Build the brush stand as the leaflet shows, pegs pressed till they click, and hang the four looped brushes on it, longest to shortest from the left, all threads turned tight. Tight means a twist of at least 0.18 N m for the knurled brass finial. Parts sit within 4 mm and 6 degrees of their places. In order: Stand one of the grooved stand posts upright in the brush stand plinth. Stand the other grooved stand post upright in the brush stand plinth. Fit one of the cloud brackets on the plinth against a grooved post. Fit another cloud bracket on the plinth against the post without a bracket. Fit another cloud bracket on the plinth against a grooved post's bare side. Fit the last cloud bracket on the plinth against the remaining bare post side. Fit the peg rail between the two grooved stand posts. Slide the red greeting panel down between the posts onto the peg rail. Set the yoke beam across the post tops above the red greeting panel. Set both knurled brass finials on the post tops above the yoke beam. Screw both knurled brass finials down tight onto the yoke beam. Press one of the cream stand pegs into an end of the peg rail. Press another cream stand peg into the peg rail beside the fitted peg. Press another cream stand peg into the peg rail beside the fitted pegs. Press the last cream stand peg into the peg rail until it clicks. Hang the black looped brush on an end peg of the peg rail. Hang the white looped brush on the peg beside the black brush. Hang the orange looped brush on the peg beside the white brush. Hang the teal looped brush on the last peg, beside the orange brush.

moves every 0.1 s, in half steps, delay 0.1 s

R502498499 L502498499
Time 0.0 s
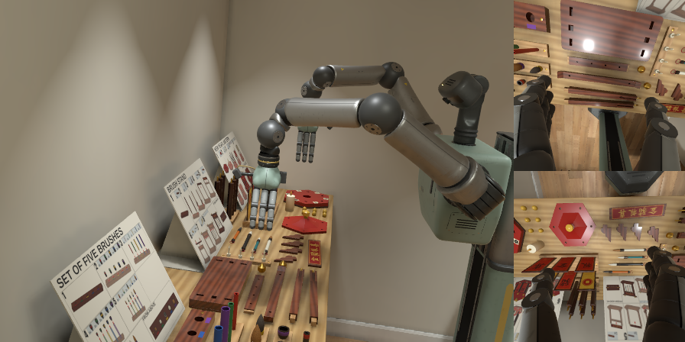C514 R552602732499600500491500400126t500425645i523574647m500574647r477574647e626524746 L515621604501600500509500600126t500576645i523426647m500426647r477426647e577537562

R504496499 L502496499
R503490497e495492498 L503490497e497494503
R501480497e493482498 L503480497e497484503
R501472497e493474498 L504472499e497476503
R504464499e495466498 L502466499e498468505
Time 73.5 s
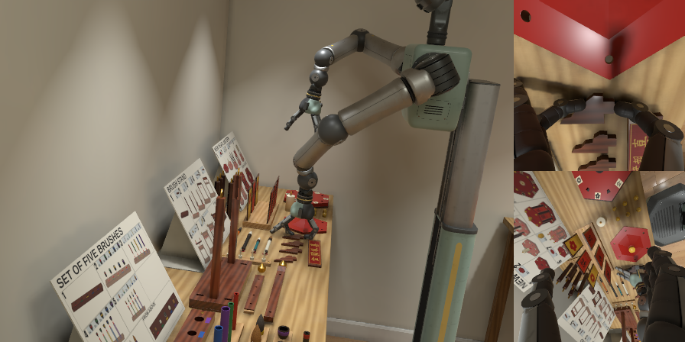C514 R554594794483598502586516452126t500425645i523574647m500574647r477574647e612495843 L555683725497600501596503471034t500527629i523399630m500475631r477399630e567566665

Lt500496498i500504503m500510495r500504503
Lt500494498i500506505m500511495r500506505
L501500497i500506505m500510497r500506505
Li500505503m500508498r500505503
Lt500493498i500505503m500509497r500505503
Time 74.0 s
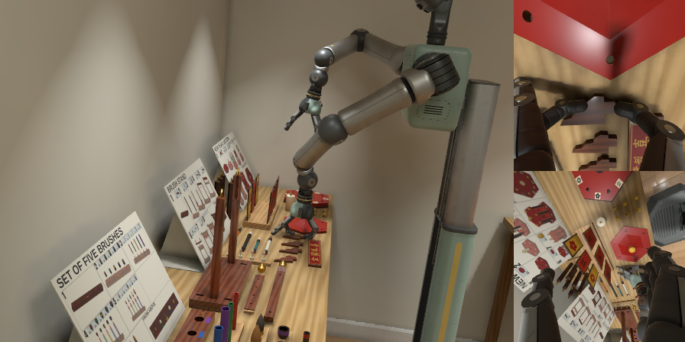C514 R554594794483598502586516452126t500425645i523574647m500574647r477574647e612495843 L555683725496600501596504471033t500528628i523406636m500477630r477406636e567566665

L503500497t500492497m500511496
L503488497i500507504r500507504
L503472497t500492497i500507504r500507504
L501454497502508499500t500493498i500507504m500510497r500507504
L499442498506520498500t500495498i500507504m500506498r500507504
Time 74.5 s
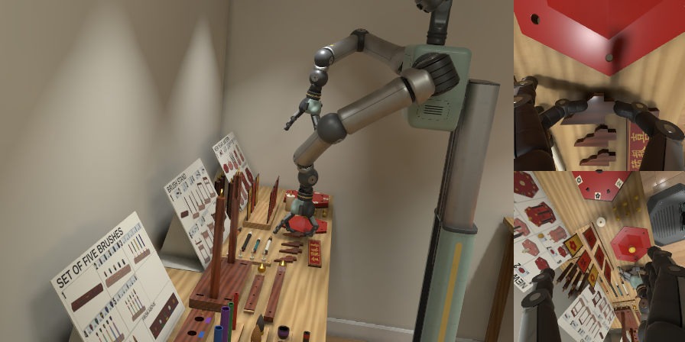C514 R554594794483598502586516452126t500425645i523574647m500574647r477574647e612495843 L555679725496600501595504470032t500527629i523413641m500477630r477413641e566565663

L497450499510538498500t500496499i500507504m500505499r500507504
L497466497515556501500i500504502m500506498r500504502e476462464
L495476498519566499500t500495498i500503501m500508497r500503501e478462465
L494476500521568499500t500494498i500502501m500509496e482464468
L496476500520568501500m500510496r500502501
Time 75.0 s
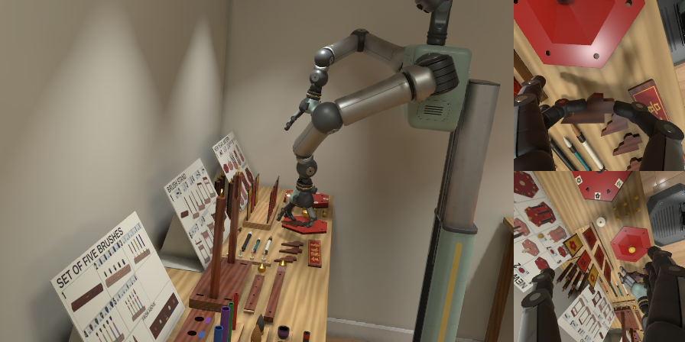C514 R554594794483598502586516452126t500425645i523574647m500574647r477574647e612495843 L554669725501599515572510432033t500527629i523420644m500477631r477420644e560556654

L496476500521566505500t500493497i500501501m500511495
L496476500524566508500t500492497m500512495
L495476498525566510500i500501500e491470471
L493476498526564512500e492470478
L494476500529564515500e493474477
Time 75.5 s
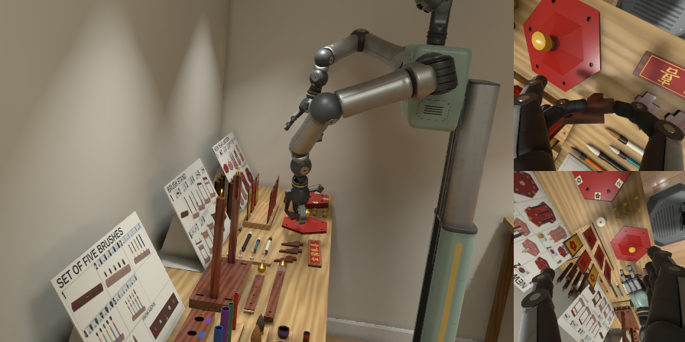C514 R554594794483598502586516452126t500425645i523574647m500574647r477574647e612495843 L552663726509594533518531407032t500527629i523422645m500477631r477422645e557548646

L496478500529562515500
L496476500530562517500
L496476500529560521500
L496478500531558525500e503500480
L494478500533556526500
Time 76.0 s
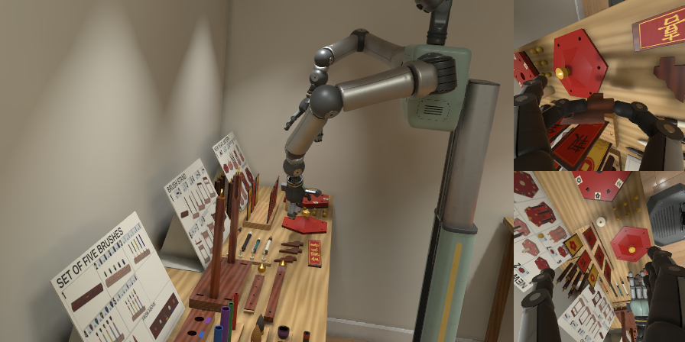C514 R554594794483598502586516452126t500425645i523574647m500574647r477574647e612495843 L551657727518585549460552425032t500527629i523422645m500477631r477422645e555542640

L496478500534554528500e505504479
L494476500535556530500e506504481
L496478500534554528500
L496480501529544525500
L498484501522532519500e503508497
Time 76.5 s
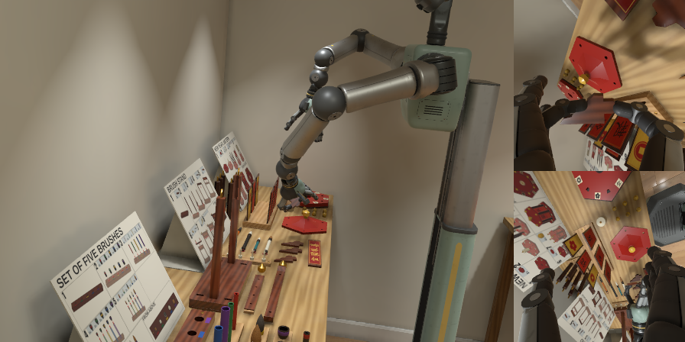C514 R554594793483598503586516452126t500425645i523574647m500574647r477574647e612495843 L549651727526573563419552473032t500527629i523422645m500477631r477422645e557542634

L500490500512520510500e507516495
Le503508501
Lt500494498i500501500m500508497r500501500
Lt500496498m500505498
Li500498499r500498499
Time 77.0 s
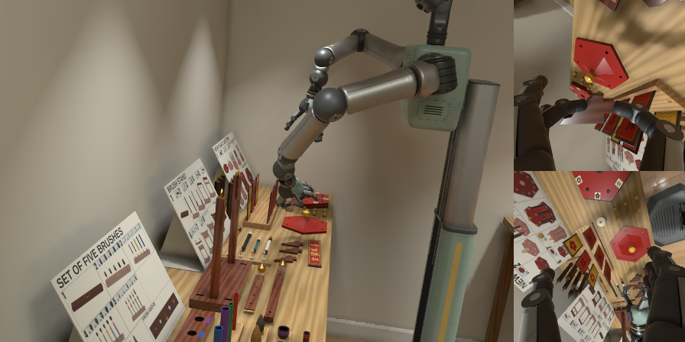C514 R554594794483598503586516452126t500425645i523574647m500574647r477574647e612495843 L549649728529570565413548487032t500527629i523423645m500477631r477423645e557543633

Ri500504498r500504498 Li500496499r500496498
Ri500513494r500513494 Lm500506498
Ri500518490r500518490
Ri500524485r500524485 Li500499499r500498499
Ri500516489r500516489
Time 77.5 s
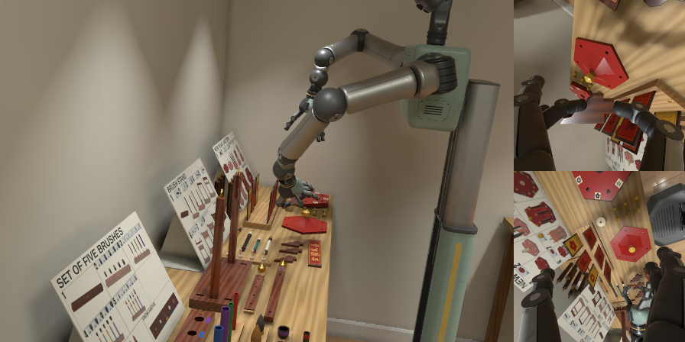C514 R554594794483598503586516452126t500425645i523587640m500574647r477587640e612495843 L549649728529570565413548487033t500527629i523419644m500476631r477419644e557543633

Ri500512491r500512491
hold
hold
hold
B500505500
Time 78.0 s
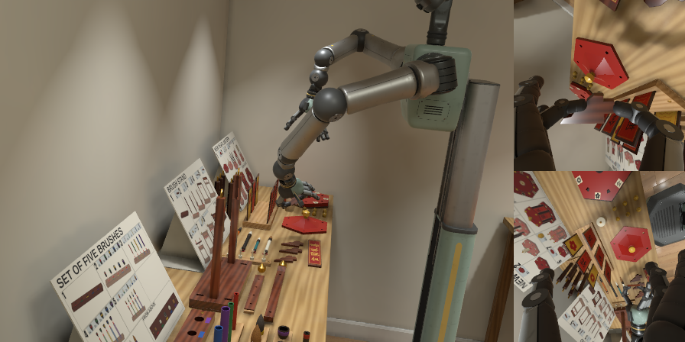C514 R554594794483598503586516452126t500424645i523602630m500574647r477602630e612495843 L549649728529570565414548487033t500527629i523418643m500476631r477418643e557543633

B500514500
B500525499
B500535499
B500545500
B500553500
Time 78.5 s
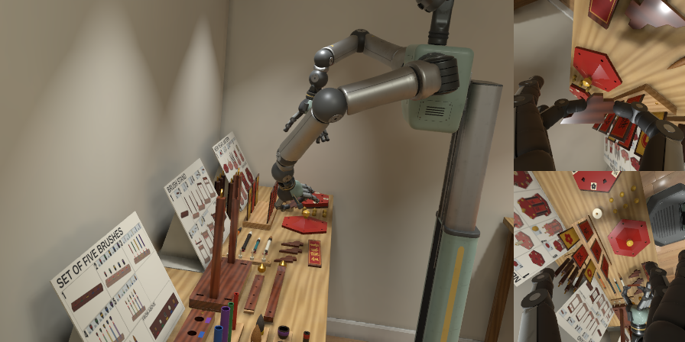C514 R552594783483598502586516452126t500424645i523602629m500574647r477602629e610495833 L547649717529570565413548487033t500527629i523418643m500476631r477418643e556543624

B500559499
B500564499
B500567499
B500566499
B500566499
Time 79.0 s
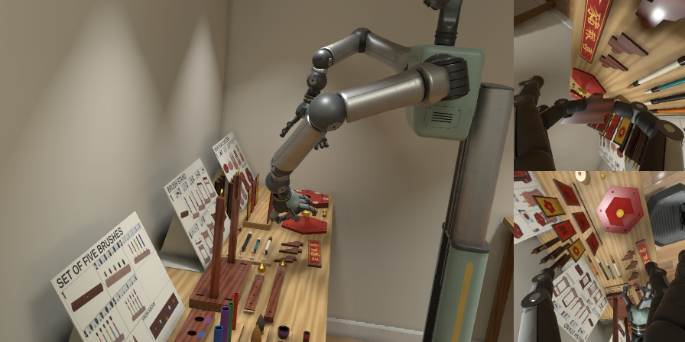C514 R547594749483598503586516452126t500424645i523602629m500574647r477602629e606495802 L542649683530570565413548487033t500527629i523418643m500476631r477418643e550543592

B500564500
B501560500
B501554499
B500548499
B500537500
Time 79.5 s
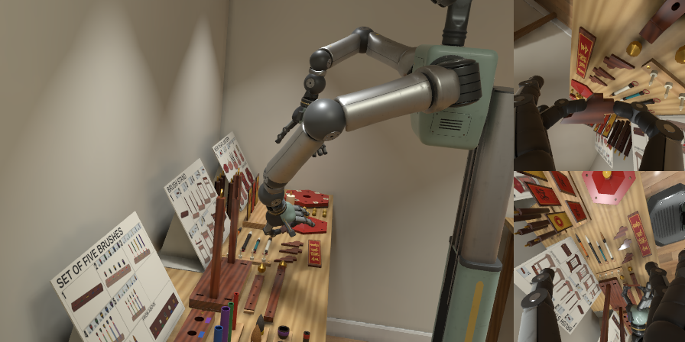C514 R542594717483598503586516451126t500424645i523602629m500574647r477602629e601495769 L536649651530570565413549488033t500527629i523418643m500476631r477418643e545543559

B500527500
B500518499
hold
hold
hold
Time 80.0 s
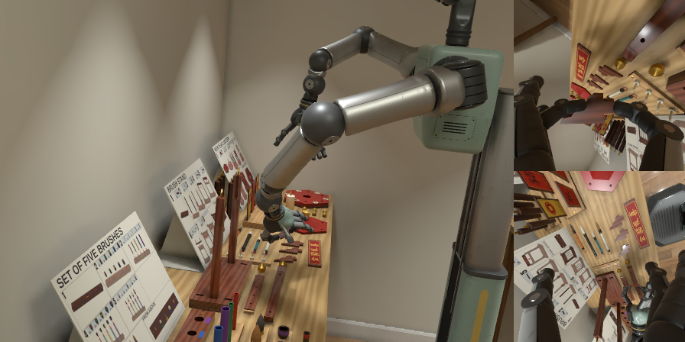C514 R540594706483598503586516451126t500424645i523602629m500574647r477602629e599495756 L535649641530570565413548488033t500527629i523418643m500476631r477418643e542543547

hold
hold
hold
hold
hold
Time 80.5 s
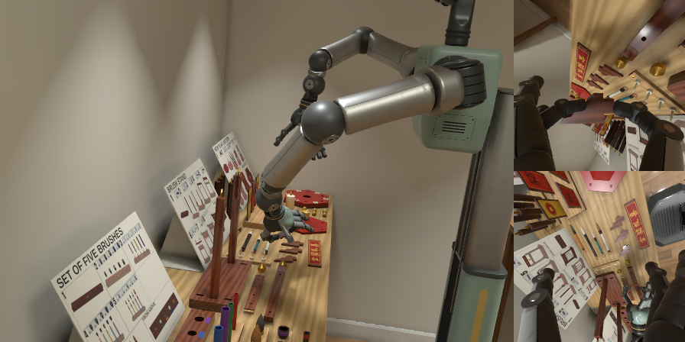C514 R540594707483598503586516451126t500424645i523602629m500574647r477602629e599495756 L535649641530570565413548488033t500527629i523418643m500476631r477418643e542543547

hold
hold
R501504485499486498500t500503500m500497500 L506496498
R496512467500468496500t500507500m500493500 L507496497
R492520452501452491500t500510500m500490500 L505496496
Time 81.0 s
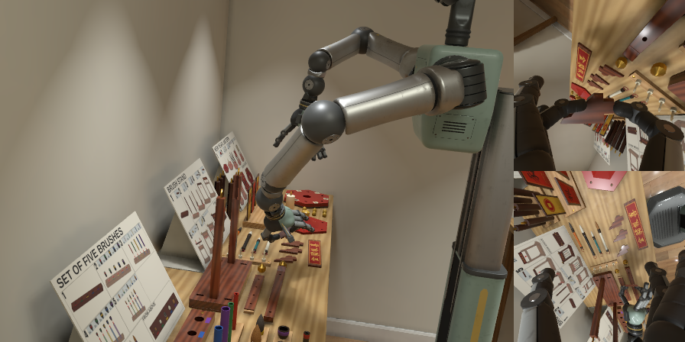C514 R540595705484599501589515458126t500426645i523602629m500572647r477602629e598495756 L535649641530570565413548488033t500527629i523418643m500476631r477418643e542543547

R490524440500442489500t500511500m500490500
R490526433500438489500t500510500m500490500
R490526435500436489500t500508500m500489500e436502445
R491526437500436489500t500506499m500489499e440498444
R491526437498436490500t500506499m500489499e441506439
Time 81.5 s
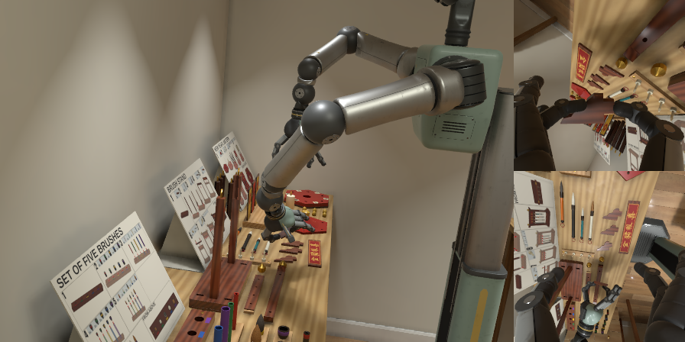C514 R538602689495600496599505511099t500440646i523602629m500556647r477602629e584496745 L535649641530570565413548488033t500527629i523418643m500476631r477418643e542542546

R491528437496436491500t500506500m500489500e446510441
R490528435495436491500t500507500m500489500e449512440
R491528437491438493500t500508500m500489501e457512442
R491528437489438493500t500509500m500488500e458516441
R492526439489438493500t500509500m500488500 L502498499501498502500
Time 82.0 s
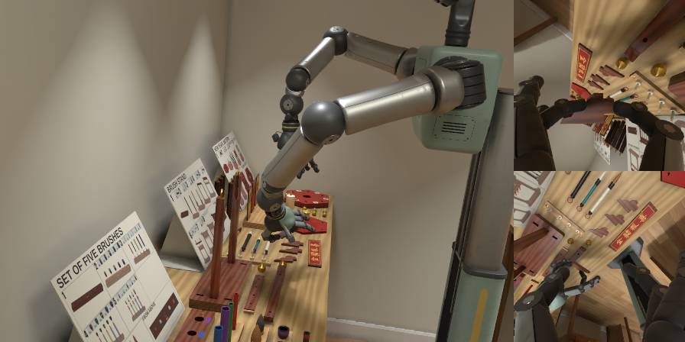C514 R535610672507599492576499565074t500448645i523602629m500540647r477602629e570498729 L536649641530570565413548488033t500527629i523418643m500476631r477418643e542543546

R493528436486436492500t500509500m500488500
R491528437487436494500t500509500m500495500 L504500499500500500500
R489526438487440494500t500509500m500495500 L502498499
R492520450490450495500t500509500m500496500
R497516463492462497500t500510500
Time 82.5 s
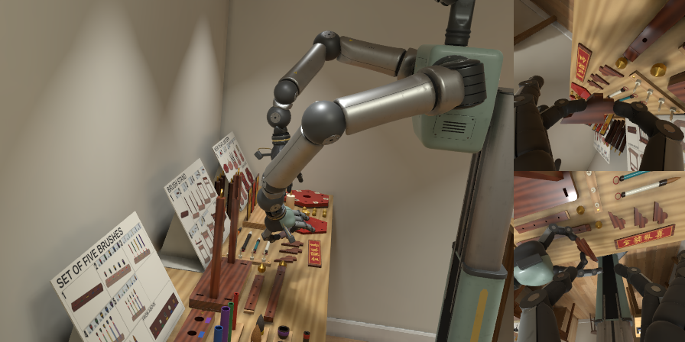C514 R532618655520597489528505596051t500460645i523602629m500528647r477602629e561502711 L536649641529570565413548487033t500527629i523418643m500476631r477418643e543543546

R499506481495480498500t500512500
Rt500504499m500493498
Rt500511497i500496503m500482494r500496503
R503500503501500502500t500502499i500501500m500501500r500501500
Rt500503500m500501501
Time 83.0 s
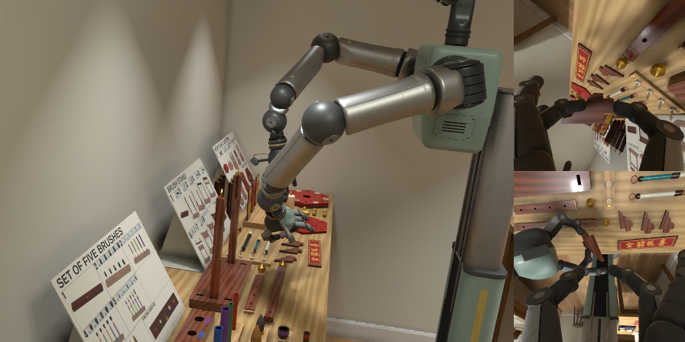C514 R531619651523597490515507599027t500472644i523601631m500516644r477601631e558504704 L536649641529570565413548487033t500527629i523418643m500476631r477418643e543543546

Rm500510503
hold
hold
R504496500
R505496502
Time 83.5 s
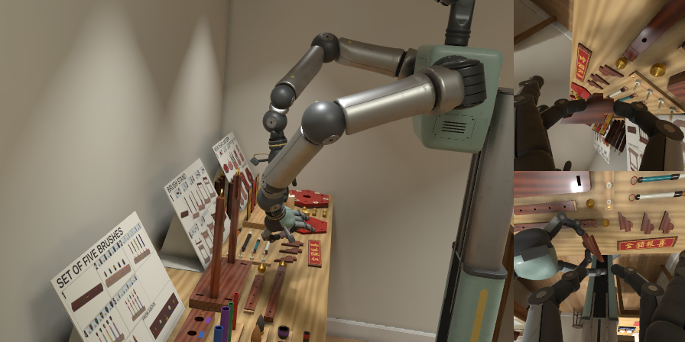C514 R531619651522597490515507599034t500473645i523603629m500524646r477603629e558504704 L535649641529570565413548487033t500527629i523418643m500476631r477418643e543543546

R505498502 L503498501
hold
hold
hold
R505510502488502502500t500502500m500498500
R508522503474506504500t500503500i500499501m500494499r500499501
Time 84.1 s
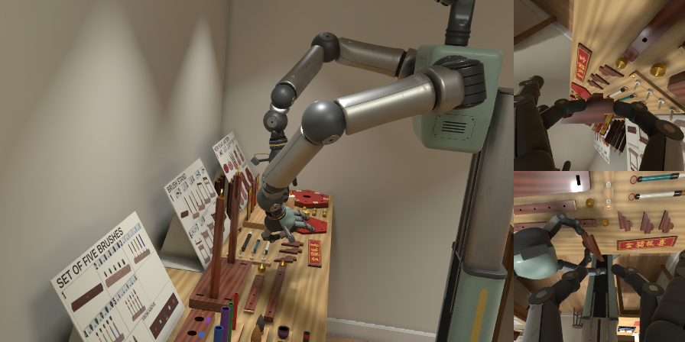C514 R532619651522597489515508599034t500473645i523603629m500524646r477603629e559504705 L535649641529570565413548487033t500527629i523418643m500476631r477418643e543543546

R510536509462510506500t500501500i500499500m500499500r500499500
R510544509453510507500t500502500m500497500
R512550510448512509500t500501500i500501499m500502500r500501499
R512550508448512509500m500501500
R510548505450512508500i500501500r500501500
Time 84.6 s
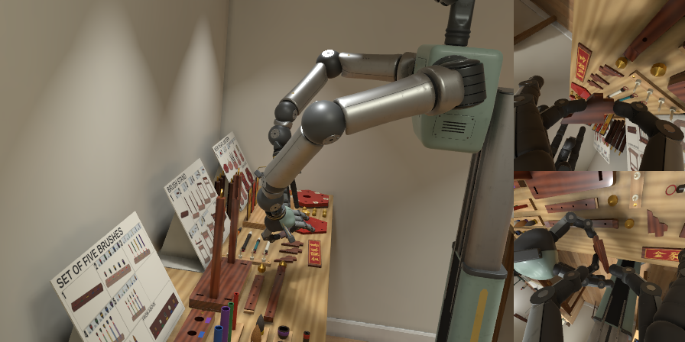C514 R534631652515586451522546586029t500476645i523602629m500522646r477602629e567518727 L535649641529570565413548487033t500527629i523418643m500476631r477418643e543543546

R510548498456512508500
R508536493472508506500
R506522487
R502510489
hold
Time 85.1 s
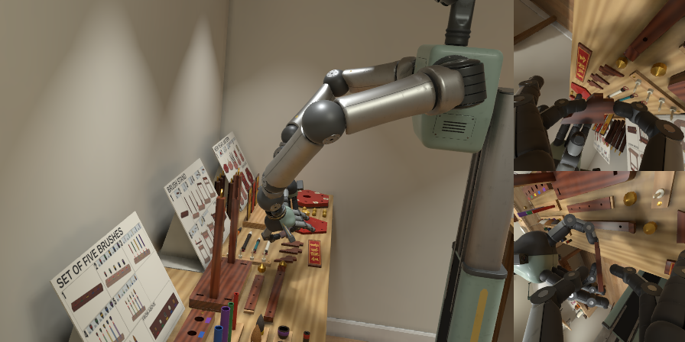C514 R535640651507571430524567570029t500476645i523603629m500522646r477603629e576535737 L536649641529570565413548487033t500527629i523418643m500476631r477418643e543542546

hold
hold
R503508490
R503518480499502498500
R503522473
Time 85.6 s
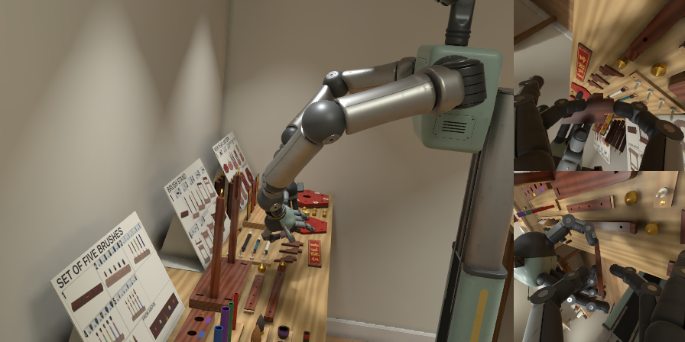C514 R536642649507571430524567570029t500476645i523603629m500522646r477603629e576536736 L536649641529570565413548487033t500527629i523418643m500476631r477418643e543543546

R502520476
R503512486
hold
hold
Rt500501500m500499500
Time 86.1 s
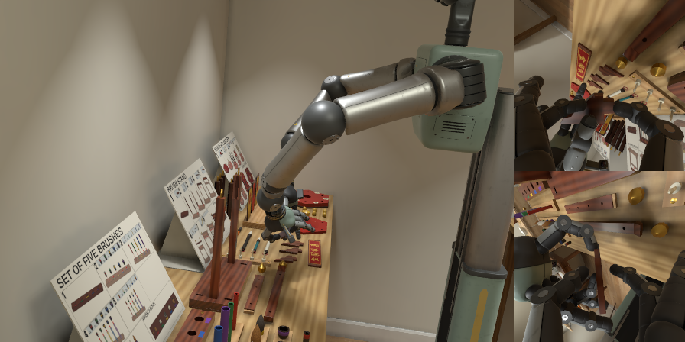C514 R536645645507571430525567570029t500476645i523603629m500522646r477603629e574540733 L535649641529570565413548487033t500527629i523418643m500476631r477418643e543543546

Rt500504500m500496500
hold
Rt500504500m500496500
Rt500504500m500496500
Rt500504500m500496500
Rt500504500m500496500
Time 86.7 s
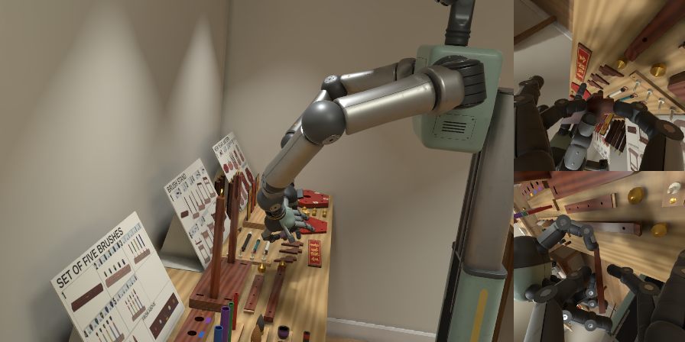C514 R536645645507571430525567570021t500480644i523603629m500518646r477603629e574540733 L535649641529570565413548487033t500527629i523418643m500476631r477418643e543543546

Rt500504500m500496500
Rt500504500m500496500
Rt500504500m500496500
Rt500504500m500496500
Rt500504500m500496500
Rt500504500m500496500
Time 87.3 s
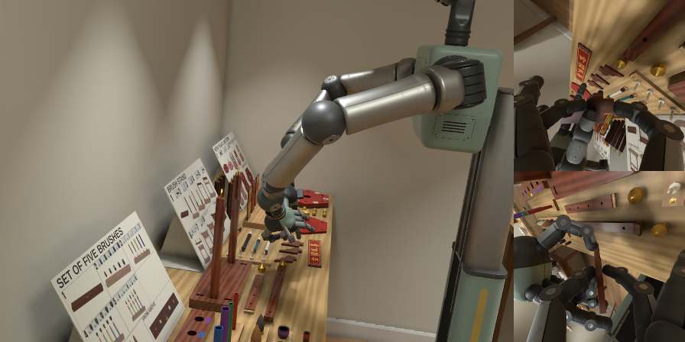C514 R536645645507571430525567570008t500486644i523603629m500511646r477603629e574540733 L536649641529570565413548487033t500527629i523418643m500476631r477418643e543543546

Rt500499500m500499500
Rt500508496i500498501m500485493r500498501
Rt500518491i500496504m500471483r500496504
Rt500525486i500494505m500463475r500494505
Ri500494505r500494505
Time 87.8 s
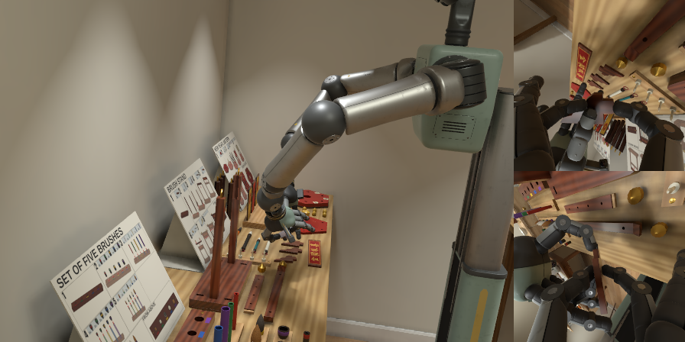C514 R536646645507571430525567570003t500489644i523600631m500509646r477600631e574540733 L535649641529570565413548487032t500527628i523418643m500477631r477418643e543542546

Ri500494505r500494505
Ri500494505r500494505
Ri500493505r500493505
hold
hold
